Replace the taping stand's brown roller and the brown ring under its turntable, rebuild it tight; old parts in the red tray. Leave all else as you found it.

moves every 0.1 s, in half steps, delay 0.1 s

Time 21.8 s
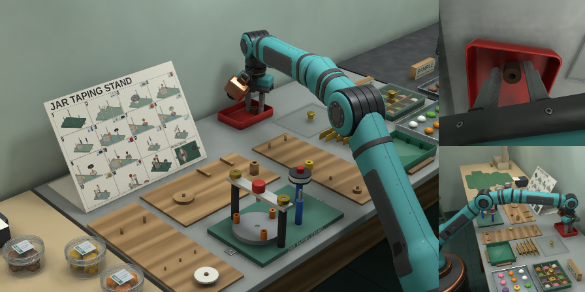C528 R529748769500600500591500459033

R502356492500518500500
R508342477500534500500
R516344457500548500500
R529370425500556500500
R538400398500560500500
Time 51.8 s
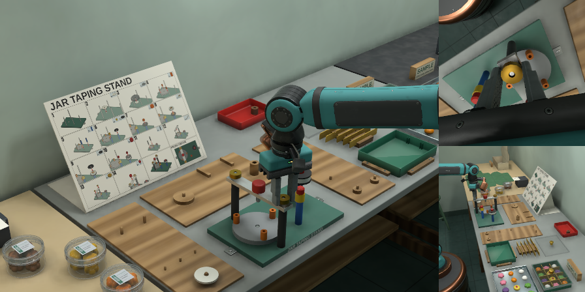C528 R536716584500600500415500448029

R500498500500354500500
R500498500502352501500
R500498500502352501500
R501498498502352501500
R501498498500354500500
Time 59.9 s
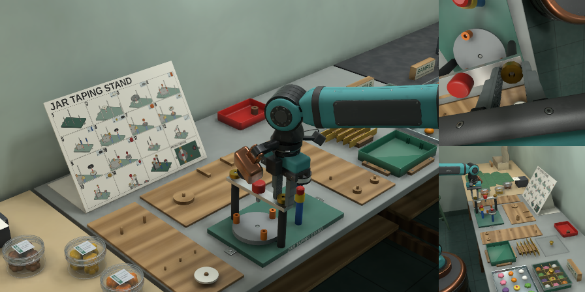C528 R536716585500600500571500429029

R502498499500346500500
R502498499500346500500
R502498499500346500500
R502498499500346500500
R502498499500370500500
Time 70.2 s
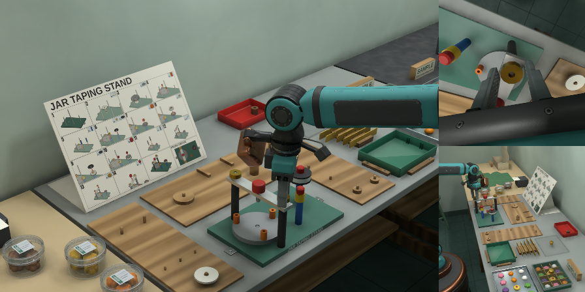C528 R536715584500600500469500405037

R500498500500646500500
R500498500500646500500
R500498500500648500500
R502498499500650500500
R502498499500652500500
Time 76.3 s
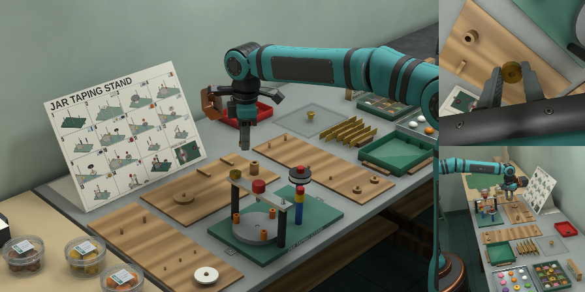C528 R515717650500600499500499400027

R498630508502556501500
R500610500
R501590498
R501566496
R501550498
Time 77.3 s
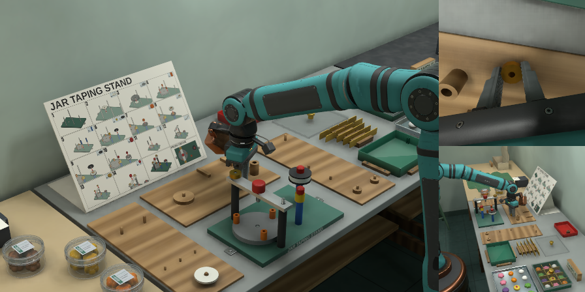C528 R514748653500600500459500409027

R502498499500500500519
hold
hold
hold
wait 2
R501476498
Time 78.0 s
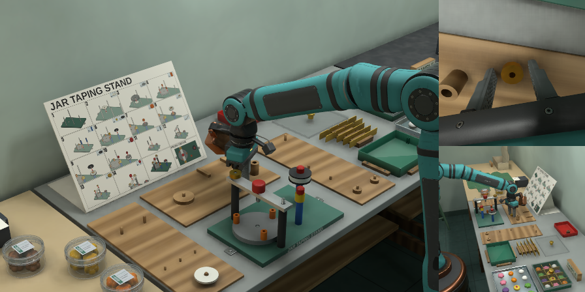C528 R515748653500600500459500409046

R501454498
R501434498
R501426498500504500500
R501418498500528500500
R500408500500558500500
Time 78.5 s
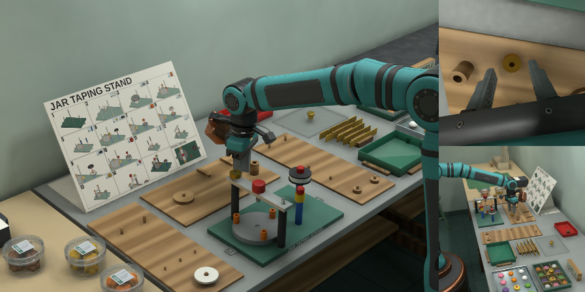C528 R515740653500600500459500409046

R500392500500592500500
R501380498500618500500
R501380490500634500500
R500388477500640500500
R495416449500640500500
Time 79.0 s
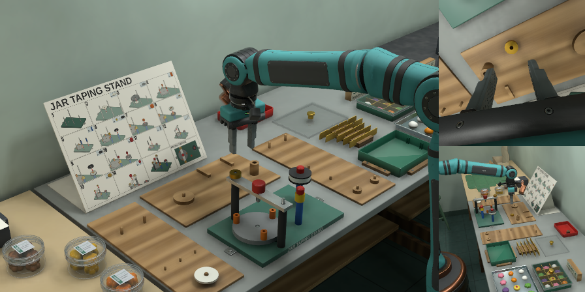C528 R514720653500600500415500448046

R490444423500640500500
R487470401500638500500
R485486388498634499500
R484494384498632499500
R484496382498632499500
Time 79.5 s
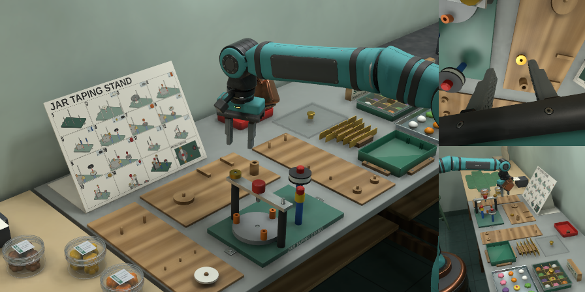C528 R512709636500600501411500546046

R486502384498632499500
R486510391500632500500
R488524408500624500500
R492540438500610500500
R497546466498588501500
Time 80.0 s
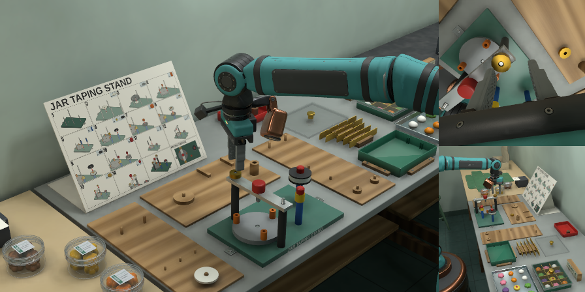C528 R509711616500600501479499598046

R499536487498556501500
R501520496
hold
hold
hold
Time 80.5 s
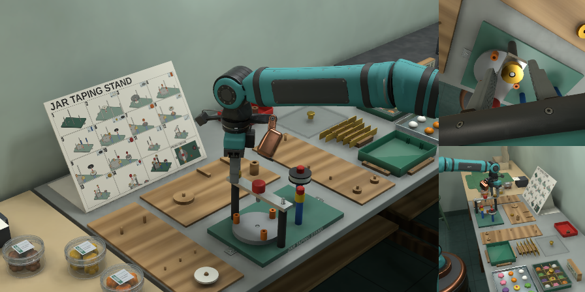C528 R509716613500600500511500599046

hold
R502498501
R502498501500500500460
R502498501500500500460
R502498501500500500464
hold
R502498499500492500500
R502498499500454500500
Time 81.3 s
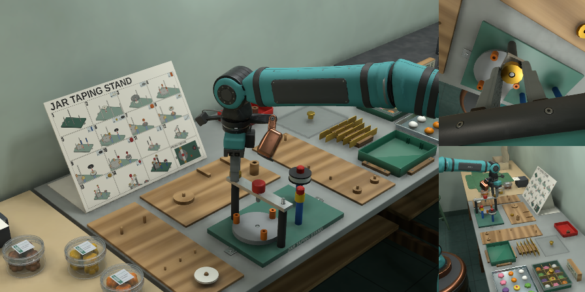C528 R509717613500600500511500599029

R502498499500408500500
R502498499500370500500
R502498501500354500500
R502498501500348500500
R502498501500348500500
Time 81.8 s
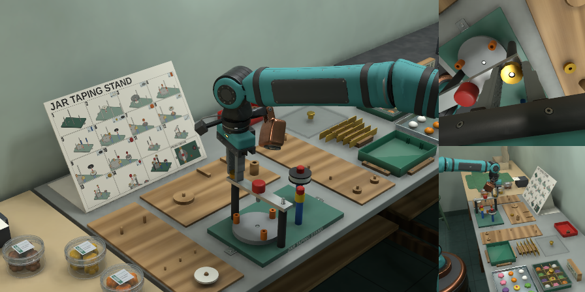C528 R509717613500600500446500584029

R502498501500346500500
R502498501500346500500
R502498501500346500500
R502498501500346500500
R502498501500346500500
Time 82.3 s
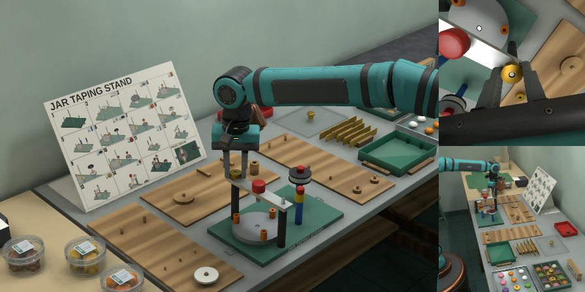C528 R509716613500600500400500506029

R502498501500346500500
R502498501500346500500
R502498501500346500500
R502498501500346500500
R502498501500346500500
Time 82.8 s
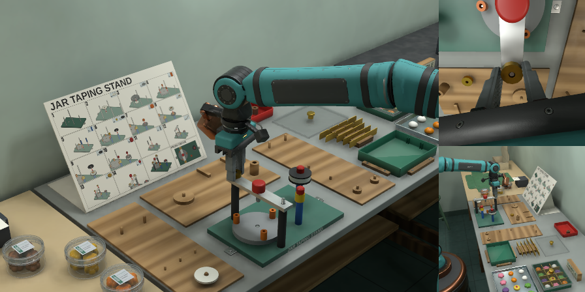C528 R509716613500600500445500417029

R502498501500346500500
R502498501500346500500
R502498501500346500500
R502498501500346500500
R502498501500344500500
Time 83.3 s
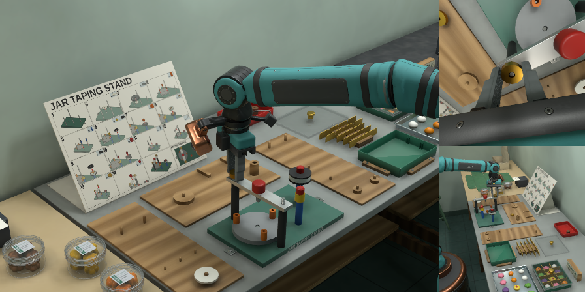C528 R509716613500600500554500416029

R502498499500344500500
R502498499500346500500
R502498499500346500500
R502498499500346500500
R502498499500354500500
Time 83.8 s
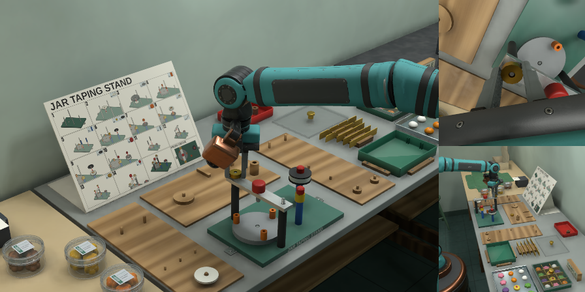C528 R509716613500600500600500494029

R502498499500392500500
hold
R502498499500474500500
hold
hold
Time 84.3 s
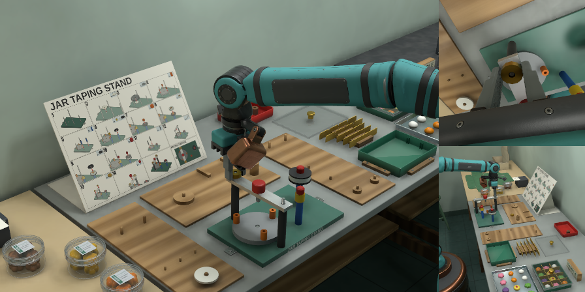C528 R509716613500600500581500558029

hold
R502498499500500500510
R502498499500500500508
hold
hold
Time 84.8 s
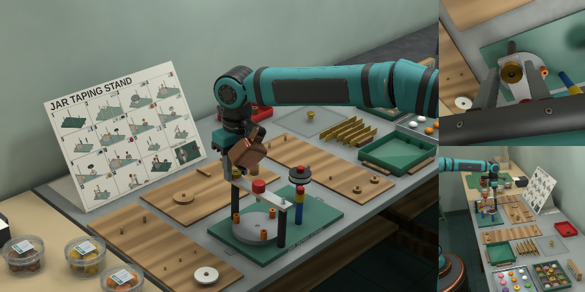C528 R509716613500600500581500559037

R502498501500508500500
R502498501500548500500
R502496501500592500500
R501496498500628500500
R501498498500646500500
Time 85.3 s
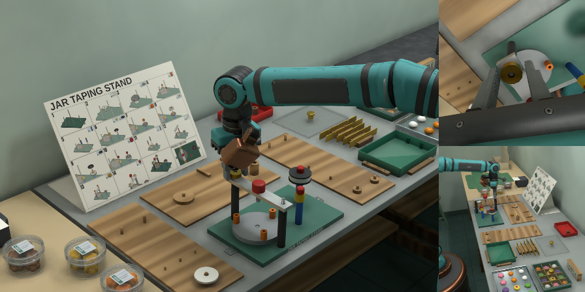C528 R509716613500600500594500534037

R501498498500652500500
R502498501500654500500
R502498501499654502500
R502498501499654502500
R502498499500654500500
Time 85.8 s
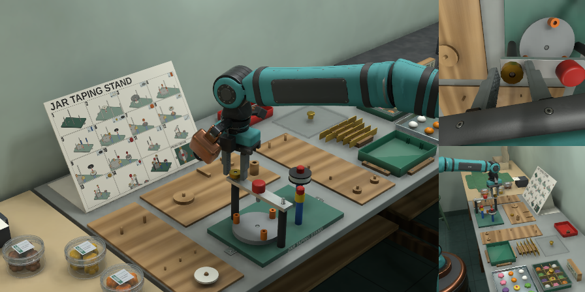C528 R509716613500600500578500437037

R502498499500654500500
R502498499500654500500
R502496499502654501500
R502496499502654501500
R501498498502654501500
